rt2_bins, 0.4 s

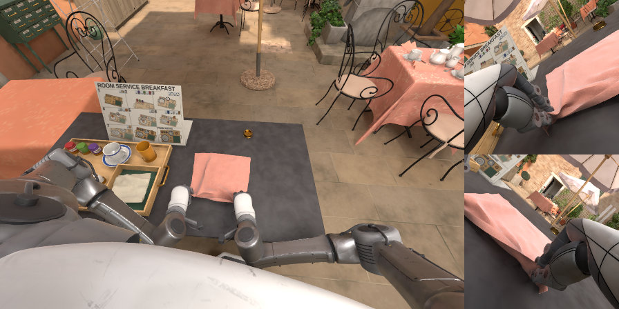R 398 59 849, 40 8 -91, 86 31 40, 0, tips 17 41 135, 24 51 135, 7 52 136, -11 47 60. L 374 275 848, 39 13 -91, -87 -29 -41, 0, tips 17 -45 135, 28 -57 136, 6 -53 136, -11 -46 60. Base. Head 14 54. Camera 124 20 1575, 56 14 -81, 25 -97 0

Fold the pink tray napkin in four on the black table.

0 129 128 128 129 127 128 255 128 128 128 128 128 128 128 128 128 128 128 128 129 129 128 128 128 128 255 128 128 128 128 128 128 128 128 128 128 128 128 128 128 128 128 128
